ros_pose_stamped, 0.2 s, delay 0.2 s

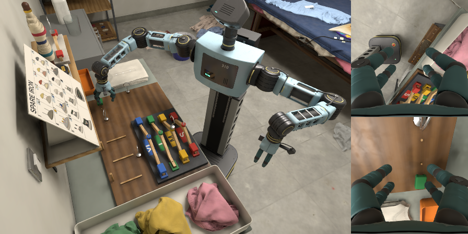R 439 -549 103, 5 -6 -100, 83 -55 7, 60, tips 19 -38 131, 19 38 131, -19 38 131, -19 -38 131. L 359 379 230, 0 0 -100, 100 0 0, 54, tips 18 35 131, 19 -35 131, -19 -34 131, -19 35 131. Base. Camera 1030 374 1091, -55 -38 -75, -58 81 2
right_pose: {position: {x: 0.4391, y: -0.5493, z: 0.1033}, orientation: {x: 0.881, y: 0.472, z: 0.009, w: 0.037}}
right_gripper: {position: 0.0595}
right_thumb: {thumb_x: 0.0187, thumb_y: -0.0378, thumb_z: 0.1308}
right_index: {index_x: 0.0186, index_y: 0.0379, index_z: 0.1313}
right_middle: {middle_x: -0.0186, middle_y: 0.0378, middle_z: 0.1313}
right_ring: {ring_x: -0.0186, ring_y: -0.0379, ring_z: 0.1307}
left_pose: {position: {x: 0.3589, y: 0.3786, z: 0.2296}, orientation: {x: -0.709, y: -0.706, z: 0.001, w: 0.000}}
left_gripper: {position: 0.0541}
left_thumb: {thumb_x: 0.0184, thumb_y: 0.0353, thumb_z: 0.1311}
left_index: {index_x: 0.0186, index_y: -0.0350, index_z: 0.1308}
left_middle: {middle_x: -0.0186, middle_y: -0.0344, middle_z: 0.1308}
left_ring: {ring_x: -0.0186, ring_y: 0.0350, ring_z: 0.1310}
base: {forward: 0.0000, left: 0.0000, turn_left: 0.000}

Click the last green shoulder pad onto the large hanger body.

right_pose: {position: {x: 0.4361, y: -0.6254, z: 0.0636}, orientation: {x: 0.883, y: 0.467, z: 0.011, w: 0.047}}
right_gripper: {position: 0.0597}
right_thumb: {thumb_x: 0.0187, thumb_y: -0.0382, thumb_z: 0.1308}
right_index: {index_x: 0.0186, index_y: 0.0378, index_z: 0.1314}
right_middle: {middle_x: -0.0186, middle_y: 0.0377, middle_z: 0.1314}
right_ring: {ring_x: -0.0186, ring_y: -0.0383, ring_z: 0.1306}
left_pose: {position: {x: 0.3592, y: 0.3782, z: 0.2296}, orientation: {x: -0.709, y: -0.705, z: 0.001, w: 0.001}}
left_gripper: {position: 0.0545}
left_index: {index_x: 0.0186, index_y: -0.0357, index_z: 0.1309}
left_middle: {middle_x: -0.0186, middle_y: -0.0347, middle_z: 0.1308}
left_ring: {ring_x: -0.0186, ring_y: 0.0348, ring_z: 0.1304}
